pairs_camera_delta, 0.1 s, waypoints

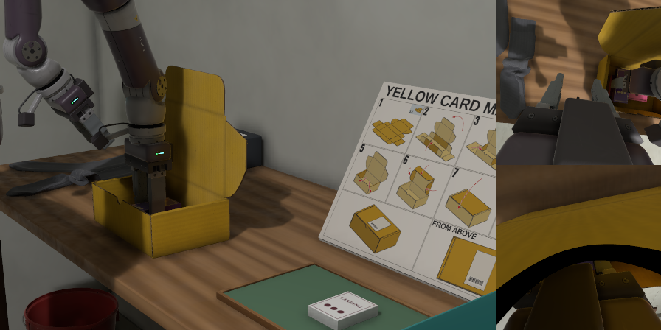R -182 74 1420, 1 97 25, 57 20 -79, 47. L -293 -55 1498, 49 69 54, 58 21 -79, 56. Base. Camera 475, -1 -97 -26

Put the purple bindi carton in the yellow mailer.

R: position x=+0 y=+8 z=+2 rotation rx=+0.2 ry=+0.0 rz=-0.1 grip=-9 | L: position x=+0 y=+0 z=+0 | base forward=+0 left=-1 turn_left=+0.0
